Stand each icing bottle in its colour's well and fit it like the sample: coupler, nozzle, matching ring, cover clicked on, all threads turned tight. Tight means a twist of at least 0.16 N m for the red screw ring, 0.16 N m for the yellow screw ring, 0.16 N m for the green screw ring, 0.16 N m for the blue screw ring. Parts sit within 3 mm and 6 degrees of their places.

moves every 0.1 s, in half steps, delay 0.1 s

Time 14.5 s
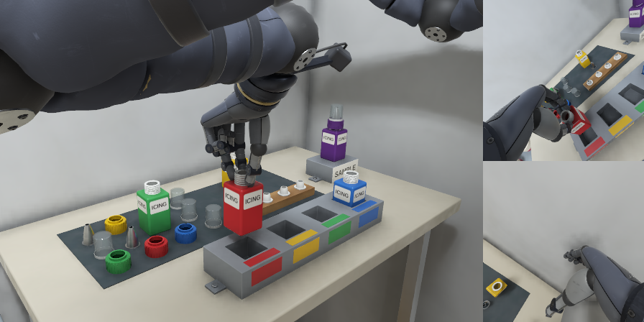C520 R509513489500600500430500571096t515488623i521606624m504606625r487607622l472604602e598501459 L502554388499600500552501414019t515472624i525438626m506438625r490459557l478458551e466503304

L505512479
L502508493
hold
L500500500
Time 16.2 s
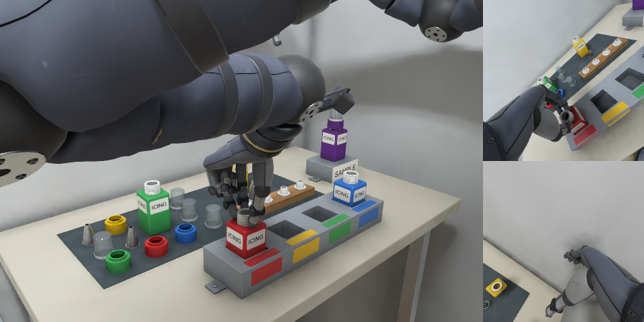C520 R509514489500600500430500571096t515488623i521606624m504606625r487607622l472604602e598501459 L503567385500600500556500417019t514472624i525438626m506438625r490458556l478458551e469508299

hold
hold
hold
Lt502487496i499508497m500505498
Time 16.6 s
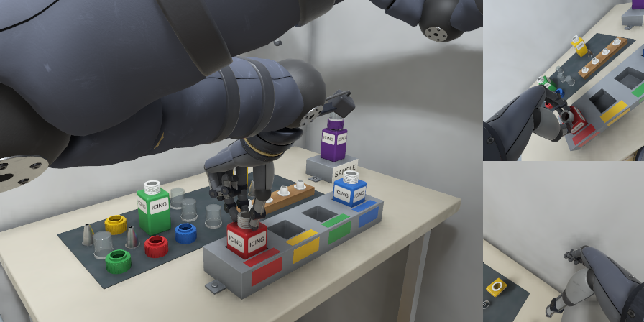C520 R509513489500600500430500571096t515488623i521606624m504606625r487607622l472604602e598501459 L503568384500600500556500417019t515472624i523438626m506438625r490457556l478458551e469508299

Lt501496499i500503499m500502499
L500500500t500501500i500499500m500499500
Lt500502500i500497500m500497500
Lt500502500i499496500m500496500
L500496500t500503500i499495500m500495500
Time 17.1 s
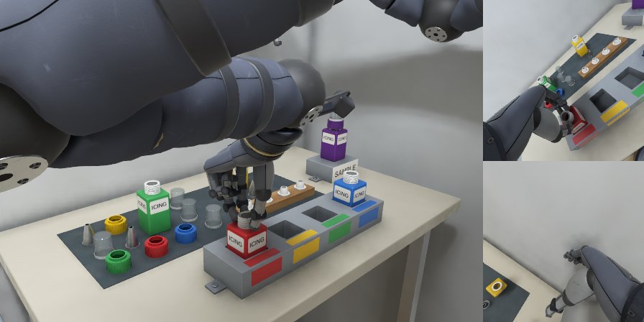C520 R509513489500600500430500571096t515488623i521606624m504606625r487607622l472604602e598501459 L503568384500600500556500417024t514475624i524436626m506437625r490457556l478458551e469508299

L500480500t500509500i500488500m500490500r500502504l500501502
L494464505t501507500i500490500m500491500r500501504l501502506
L467460529500496500500t501504500i501494499r500502507l500501504
L433466552500492500500
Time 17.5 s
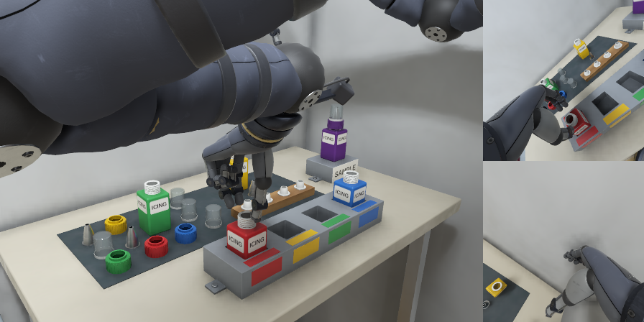C520 R509513489500600500430500571096t515488623i521606624m504606625r487607622l472604602e598501459 L501563386500600500556500417041t515482624i523425626m506427625r490459559l478460555e468506299

L416478565500490500500t500499500r500500504l500500502e485472533
L410490571500488500500r500500502
L409498572500488500500r500500502
L410504571500488500500r500500502l500500502
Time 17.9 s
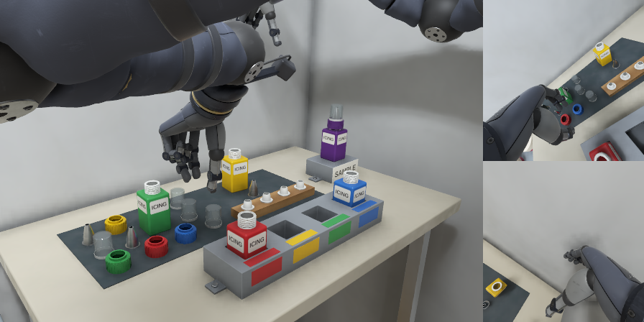C520 R509514489500600500430500571096t515488623i521606624m504606625r487607622l472604602e598501459 L483559400500600500563500422041t515481624i524425625m506426625r490459564l478460557e466502306

L416510565501488501500r500500502
L426514558501490501500l501500501e504500548
L445518544501494501500e504500540
L465520527501496501500l501501501
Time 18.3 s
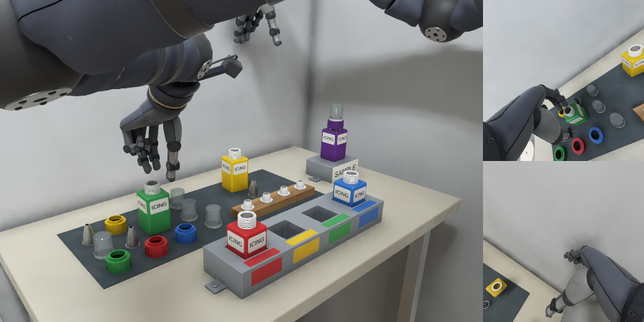C520 R509513489500600500430500571096t515488623i521606624m504606625r487607622l472604602e598501459 L466561414500600500569500428041t515481624i524425625m506425625r490459566l478460559e466502316

L481516512
L494508503
L500504500
hold
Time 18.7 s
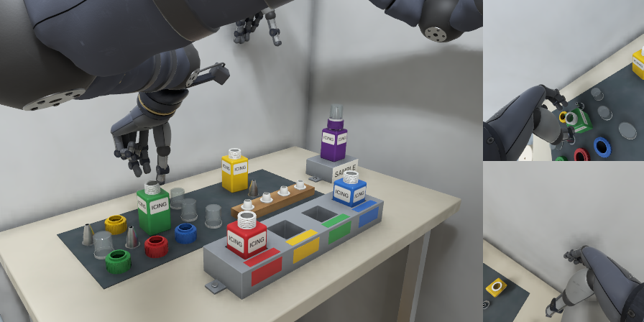C520 R509513489500600500430500571096t515488623i521606624m504606625r487607622l472604602e598501459 L462564416500600500570500428041t515481624i524425625m506425625r490460566l479461560e467502319

hold
hold
L499512499t500495500i500504500m501505500
L499522499
L501524499t500495500
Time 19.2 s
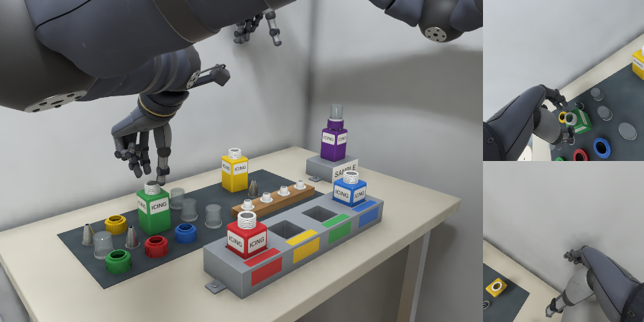C520 R509513489500600500430500571096t515488623i521606624m504606625r487607622l472604602e598501459 L462565417500600500570500428040t515481624i524426625m506426625r490460566l479461560e467503319

L500520500t500496500i500504500m500505500
L500512500t500496500m500505500
Lt500496500i500503500
Lt500496500i500504500m500505500
